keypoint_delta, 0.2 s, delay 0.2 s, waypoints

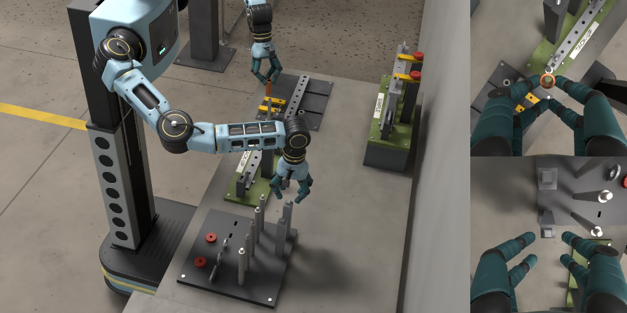R 156 1152 1094, 0 100 0, -95 0 30, 34, tips 18 -25 131, 19 25 131, -19 25 131, -19 -25 131. L 110 1117 1593, 11 94 -32, -95 1 -30, 13, tips 18 13 130, 19 -16 131, -19 -5 128, -19 5 128. Base. Camera 1319, 0 68 73, 100 0 0

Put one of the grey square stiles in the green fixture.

R501528500494500503506500500t500506500i500495500m500494500r500506500 L505509484513499503488500495t500483492i500529485m500516490r500483490 B500500500
